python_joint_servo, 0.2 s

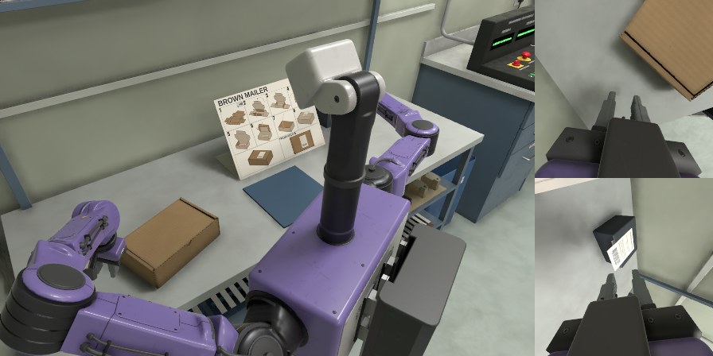R joints 84 102 93 65 -92 -39 -78, 405 -887 155, 56 -60 -57, 58 -21 79, 30. L joints 133 35 39 103 -53 -63 5, 556 193 102, 26 -1 -97, -86 -45 -22, 30. Torso joints 726. Base. Camera -123 469 856, 45 -65 -61, -83 -56 -1
right.servo_j([1.466, 1.775, 1.620, 1.126, -1.611, -0.683, -1.362])
right.gripper.move(0.030)
left.servo_j([2.329, 0.604, 0.682, 1.800, -0.931, -1.091, 0.091])
left.gripper.move(0.030)
torso.move(0.726)
base.move(0.000, 0.000, 0.000)

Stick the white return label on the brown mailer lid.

right.servo_j([1.480, 1.774, 1.612, 1.124, -1.612, -0.689, -1.364])
left.servo_j([2.330, 0.604, 0.684, 1.799, -0.929, -1.094, 0.091])
torso.move(0.702)
